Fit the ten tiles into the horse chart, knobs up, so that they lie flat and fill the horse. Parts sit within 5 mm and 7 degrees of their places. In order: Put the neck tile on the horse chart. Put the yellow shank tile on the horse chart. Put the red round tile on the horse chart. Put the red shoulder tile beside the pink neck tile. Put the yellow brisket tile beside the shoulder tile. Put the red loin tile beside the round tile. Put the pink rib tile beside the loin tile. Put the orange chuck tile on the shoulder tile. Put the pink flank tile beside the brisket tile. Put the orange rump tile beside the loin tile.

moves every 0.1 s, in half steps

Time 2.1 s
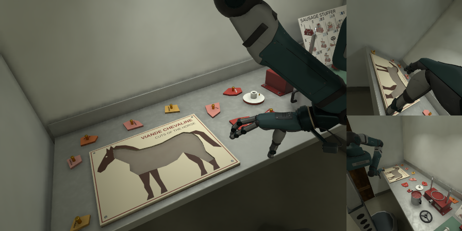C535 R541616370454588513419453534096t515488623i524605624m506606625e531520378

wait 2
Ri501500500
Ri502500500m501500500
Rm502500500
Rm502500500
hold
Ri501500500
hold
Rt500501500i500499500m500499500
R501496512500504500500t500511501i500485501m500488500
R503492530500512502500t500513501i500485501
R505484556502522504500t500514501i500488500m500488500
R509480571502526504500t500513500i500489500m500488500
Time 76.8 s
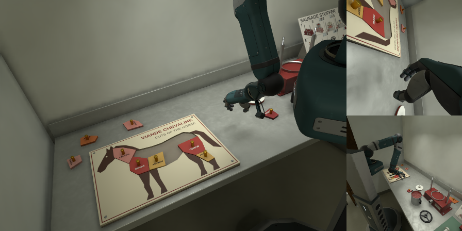C535 R551636445525586544415498552040t515520625i524574626m507575625e552505436

R604500562455526474500
R598500559454524478500
R585500550458520484500
R570498542465516487500
R551500529473510493500
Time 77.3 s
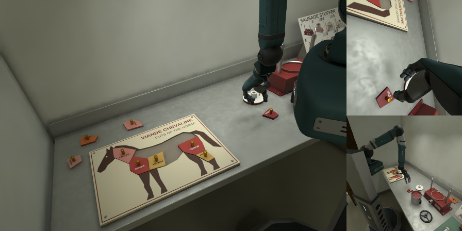C535 R574636457545589505428533561040t515520625i524574626m507575625e574490437

R534500521482506496500
R521500510
R511500505496502498500
hold
hold
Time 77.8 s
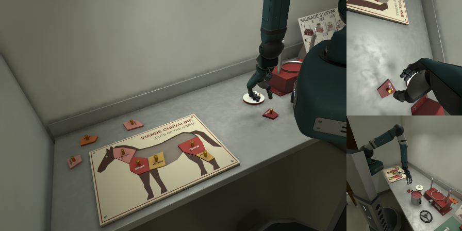C535 R579636459547588496431540560040t515520625i524574626m507575625e578490437

hold
R512518499500504500500t500507500i500494500m500495500
R524538498500506500500
R532554499500508500500t500506500i500493500m500495500
R534560499500510500500t500505500i500493500m500495500
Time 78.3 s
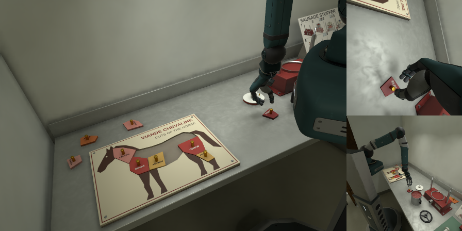C535 R583643459547588494433540563028t516526625i524568626m507570625e581496440

R532556495500510500500t499505500i500493500m500495500
R526546496502508500500t499505500i500493500m500495500
R518530496t500505500i500493500m500494500
R510518499500502500500t500505500i500493500m500495500
R504508500t500505500i500499499m500494500
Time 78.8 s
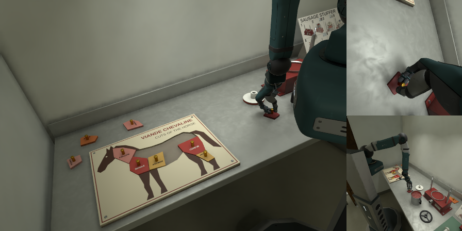C535 R589653458546588491437540567011t515533625i524557626m507561626e585506444

R502504500t500503500m500494500
Rt500502499i500497499m500499499
Rt500507498i499494499m500498498
Rt500510497i499494499m499497498
Rt500507498i500497500m499497499
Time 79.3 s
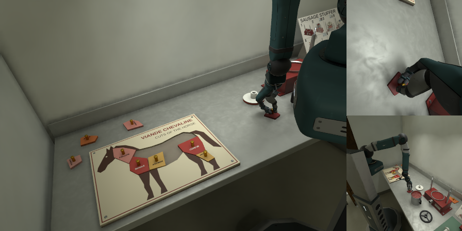C535 R589654458546588491437540567007t515535625i524553625m506560625e585507444

Ri500499500m500497499
hold
hold
R500496500
R500488500
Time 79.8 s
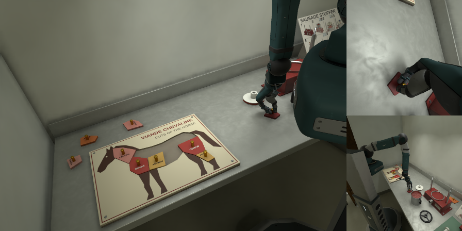C535 R589653458546588491437540567006t516535624i524553625m506560626e585506444

R500472498i499498499m500496498
R496452498m500495498
R482428496502502502500
R465414491502502504500t499504499
R436416482503504508500t499505499
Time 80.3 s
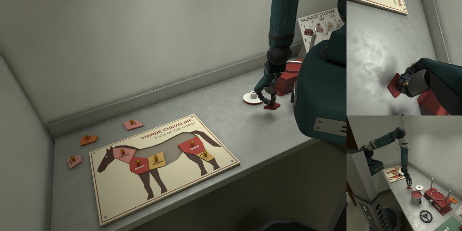C535 R585639457545589492437538568003t516537624i523552625m507559625e583492439

R407428473503504512500t499506498i500498500m499495498
R387448469504504516500t500506498
R376466466502504518500
R372482464500504518500m500494497
R370490464500504518500
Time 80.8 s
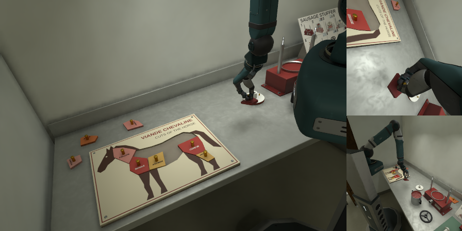C535 R557627450533594493435528571002t515538624i523551625m506559625e564481428

R368496464498504518500
R366500465496504518500
R366504463494506519500
R366508461494506519500
R366512463494508519500
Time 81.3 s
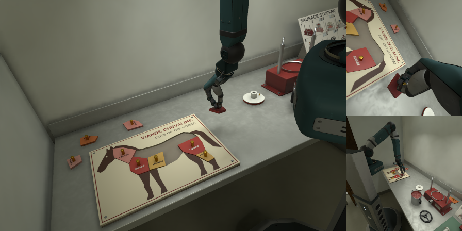C535 R524627441517598488434521572002t516538624i523551625m506559625e544482419

R366514465492508519500
R366518465490510517500
R370522464490512517500
R378530465490512517500
R390536468489512515500
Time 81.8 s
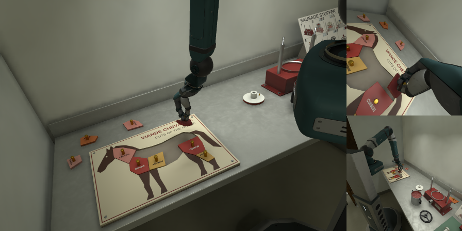C535 R491632432502598479438518577002t516538624i523551625m506559625e528490409

R415544476491510511500
R442548483495508509500
R469544491
R485532495
R496518498
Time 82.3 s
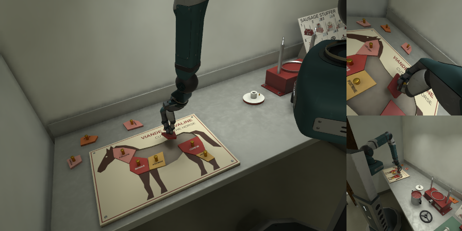C535 R477642428495597474441518579002t516538624i523551625m506559625e520502407

R500508498500500500500t498505499
R500502500
hold
hold
R496508498500498500500
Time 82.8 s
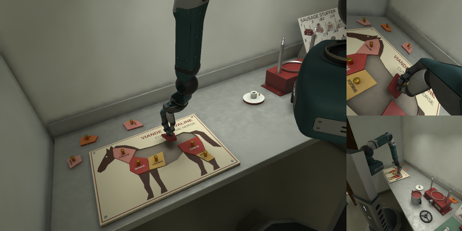C535 R477643428495596474441518579002t515537624i523550625m506559625e520503407

R494516497500496498500t499504498i500501500m500495498
R496520498t499503499m500496499
R500518498t499502499
R500514498
R500510498500498500500m500496498
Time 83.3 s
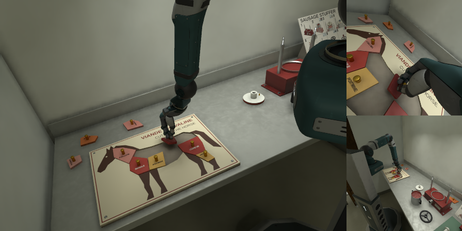C535 R476647427496597474440519578004t514537624i523551625m507559626e519507407

R498510496t500502500i500499500
R495508494m499497499
R495508494
R495510494500498500500t500503499
R497510494m500498499
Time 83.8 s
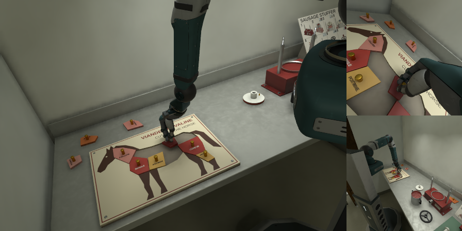C535 R476650426497597474439519577004t515535625i523551625m506558625e518510407

R497510494
R498508496
R498506496
R498504498
R500504500t499504499
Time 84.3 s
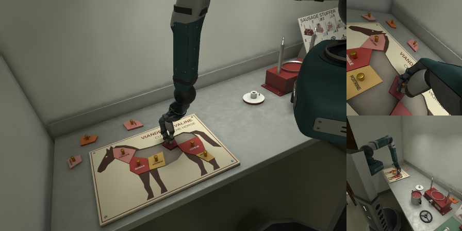C535 R475652425497597474439519577005t515535625i523551625m506558625e517511406

R502502504
R503502508502500500500
R503500510
R503500508
hold
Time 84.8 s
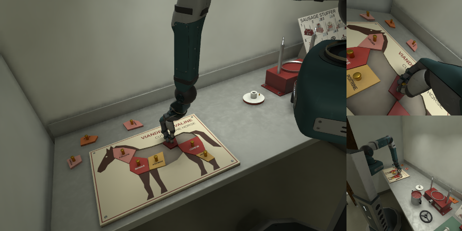C535 R476652427497597475439518577005t515535625i523551625m506558625e518511407

hold
hold
Rt499502499m500499500
R498496500t500499500m500499500
R498492500t500498500i500502500m500502500
R500486500t500496500i500505500m500505500
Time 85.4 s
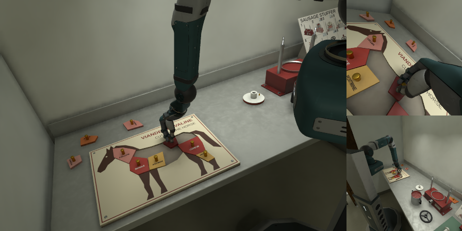C535 R476651427497597475439518577008t515533625i523551625m506559625e518511407

R500476500t500490500i500512500m500511500
R498466498502498500500t500485499i500516500m500515500
R491450489507494505500t500489499i500515500m500510500
R482440478513488513500t500495500i500512501
R464440461524478524500
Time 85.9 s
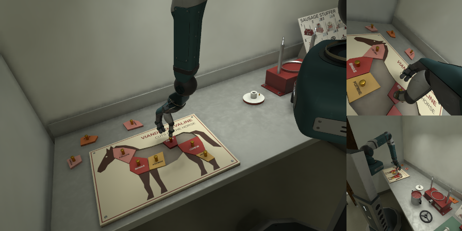C535 R473639425492598481433509574039t515519624i523572625m506574625e519502405

R451448446533470535500
R442456435538466541500
R439462431538468545500
R437466432541468546500
R437468432541470546500
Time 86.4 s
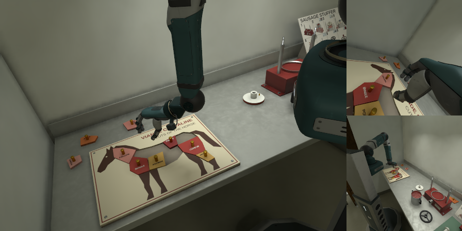C535 R457628410458591507421460546039t515519625i523573626m506574625e513503394

R442470437536474545500
R448474443532480541500
R455480452527484536500
R464484461521488530500
R475490472514492521500
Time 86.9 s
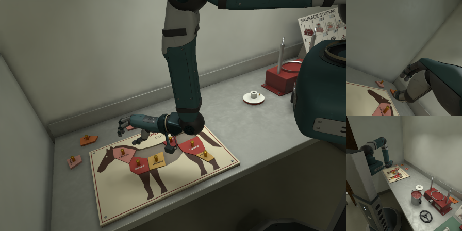C535 R444621398431570519433428521039t515519625i523573626m506574625e506515385

R484494481509494513500
R493496491505498508500
R495498494
R498500498500500502500
hold
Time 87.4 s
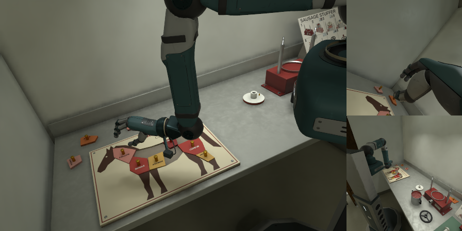C535 R443620397427566520436425517039t515519625i523573626m506574625e506518384

hold
hold
B501500504
B504500517
R500500498 B509500536
B513501554
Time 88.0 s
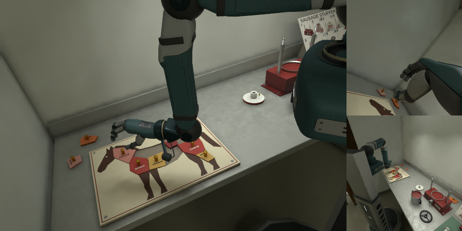C535 R440620390426566516436425514039t515519625i523573626m506574625e503519380

R498500496500500500500 B516501564
B517501567
B516501563
B514501555
B510500539
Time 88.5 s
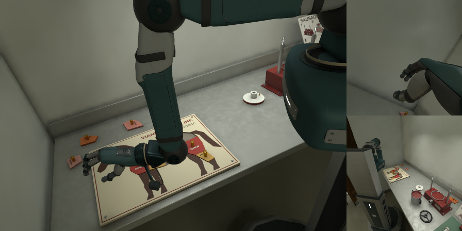C535 R428620357425566500434425500039t515519625i523573626m506574625e492518361

R502500502 B505500519
B505500499
R502500504 B511500480
B520499464
R494504505 B528499450
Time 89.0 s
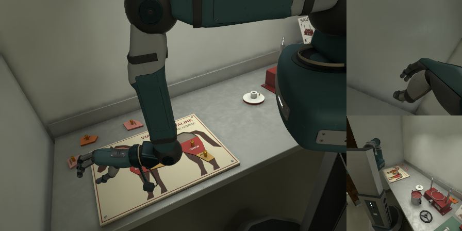C535 R423620362425566501434424501039t515519625i523573626m506574625e487519365

B535498441
R500500502500500500500 B540498433
R500500502 B543497427
R498500502 B543497426
B542497428
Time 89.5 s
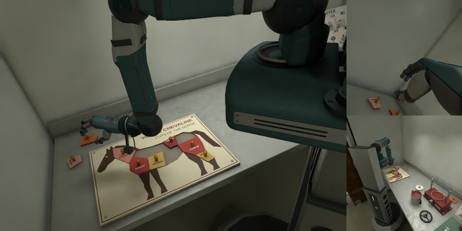C535 R410620410427566520437425517039t515519625i523573626m506574625e473519397

B538498436
B532498445
B524499458
B516499472
R502498496
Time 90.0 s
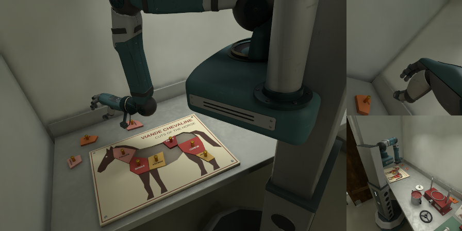C535 R407620446432566532441425528039t515519625i523573626m506574625e467519422

hold
hold
hold
hold
hold
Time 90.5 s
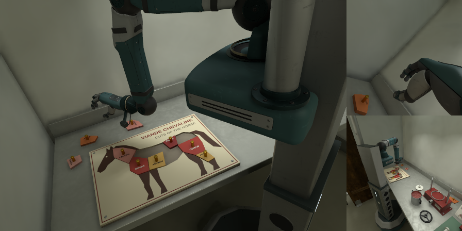C535 R408620447432566532441425528039t515519625i523573626m506574625e467519422

hold
R489504493487500495500
R475510488475498490500
R460516480460500484500
R449520471448502477500
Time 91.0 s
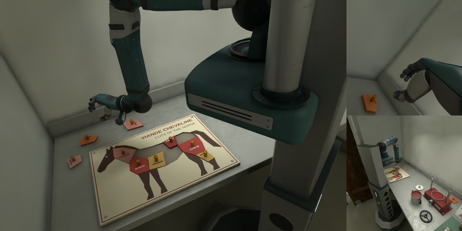C535 R403623444436574521436434539039t515519625i523573626m506574625e467515420

R438524466439506470500
R434526464434510462500
R432526464435516454500
R434526462441520449500
R438526466447522449500
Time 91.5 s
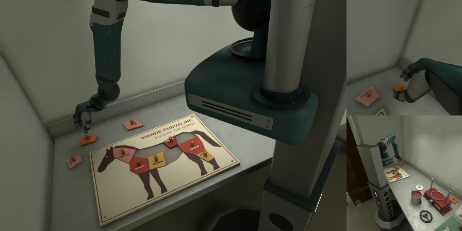C535 R387630433465591478429489570039t515519625i523574626m506574625e466508413

R445524471455524448500
R456520478465522453500
R466516481474518460500
R477512486483512471500
R485508491490508481500
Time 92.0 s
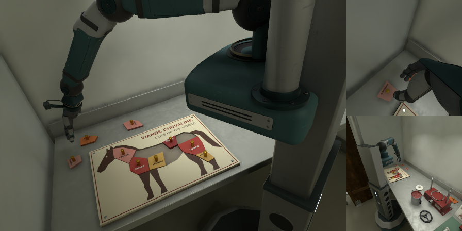C535 R377635426493589455448535578039t515519625i523573626m506574625e462521410

R494504497495504490500
R498502498498502496500
hold
R500500500
hold
hold
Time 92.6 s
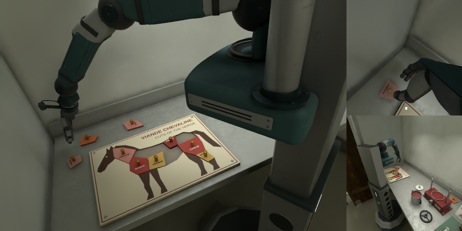C535 R376636425496588453451539578039t515519625i523573626m506574625e462524410

R499518490500498500500t500507500i500494500m500496501
R500538480
R499556470500496500500t500506500i500494500m500495500
R499560468500494500500t500505500i500494500m500494500
R499556470t500505500i500494500m500494500
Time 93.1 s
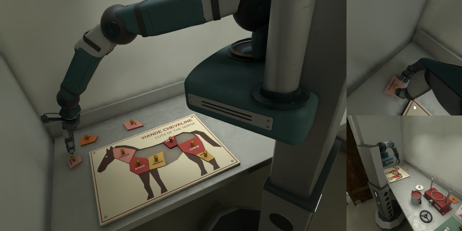C535 R376647419499588453449540576023t516528625i523565626m506567626e461533407

R500546476500496500500t500505500i500494500m500494500
R500532484t500505500i500493500m500494500
R501520490t500505500i500493500m500494500
R499510494t499505500i500493500m500494500
Rt499501499i500493499m500501499
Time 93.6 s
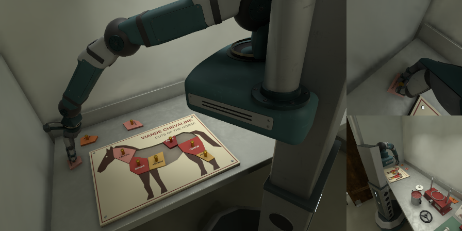C535 R376653416499588453447540575010t515532625i524556626m506559626e462541405

Rt500506498i500498499m500498499
Rt501510497i499498498m500497498
Rt501511497i499498498m500496499
hold
hold
R502498500
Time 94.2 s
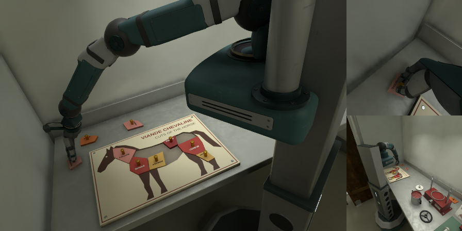C535 R376653416499588453447540575009t515533625i524555625m506559625e462541405

R502490500
R502474498500498500500
R504454500
R514432501502492500500t501507498i499494498
R528418499506484499500
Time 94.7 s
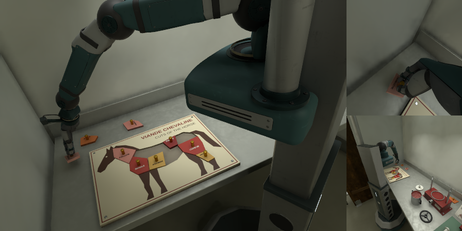C535 R378642416500589454444538574006t515536624i524556625m506558625e461529405

R554418497512470499500
R580428494516458496500
R598446495520450496500
R604464494522444494500
R608478492522442494500
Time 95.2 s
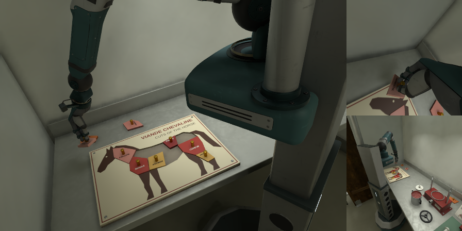C535 R401628416517595473419529551005t515536624i524555625m506557625e466500406

R610488490521442492500
R611496489521442492500t502506499
R610502490521442492500
R610506492521442492500
R612510491521442492500
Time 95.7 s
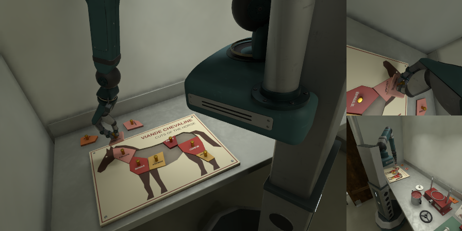C535 R430628414528596504404528510004t516536624i524555625m506557625e471487405

R612516491521442492500
R610522492521444492500
R602528494519448492500
R590534495515456493500
R566542498511468493500
